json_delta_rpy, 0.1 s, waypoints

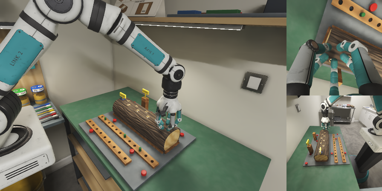R 598 -205 147, 0 0 -100, 48 87 0, 29, tips 0 -23 146, 21 -7 146, 13 19 147, -13 18 147, -22 -7 147. Base. Camera 132 -538 561, 62 66 -43, 74 -67 4

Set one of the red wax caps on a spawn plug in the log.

{"arm": {"position": {"x": -52.3, "y": -14.6, "z": -10.7}, "rotation": {"roll": 0.1, "pitch": -0.2, "yaw": -0.6}, "thumb": {"thumb_x": 0.0, "thumb_y": -0.2, "thumb_z": 0.7}, "index": {"index_x": 0.4, "index_y": 0.0, "index_z": 0.7}, "middle": {"middle_x": 0.0, "middle_y": 0.2, "middle_z": 0.0}, "ring": {"ring_x": -0.2, "ring_y": 0.4, "ring_z": 0.2}, "little": {"little_x": -0.2, "little_y": 0.0, "little_z": 0.0}}, "base": {"forward": -0.4, "left": 0.6, "turn_left": 0.0}}
